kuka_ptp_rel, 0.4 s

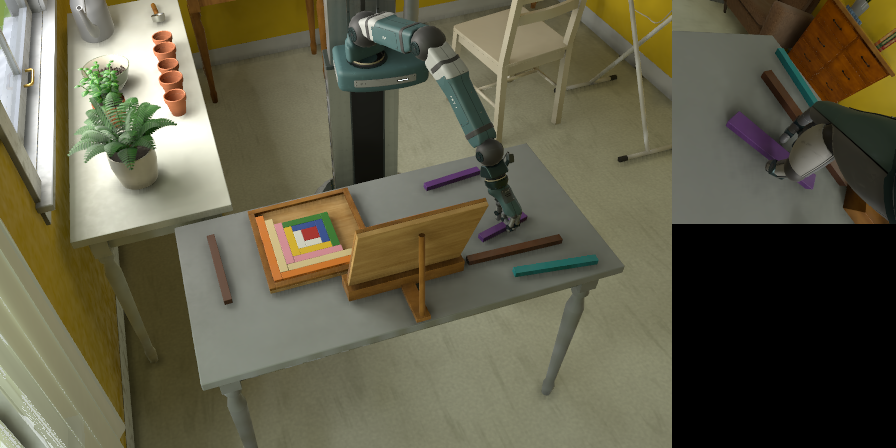R joints -25 66 64 21 1, 695 308 787, -13 -5 -99, 91 39 -14, 20, tips 15 23 124, 15 71 125, 7 44 74. Torso joints 620. Base. Camera 1994 -272 2216, -69 4 -72, 12 99 -5

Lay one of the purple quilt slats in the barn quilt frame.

PTP_REL {A1 -0.04, A2 0.85, A3 -0.62, A4 -0.23, A5 0.03}
GRIP(19.6)
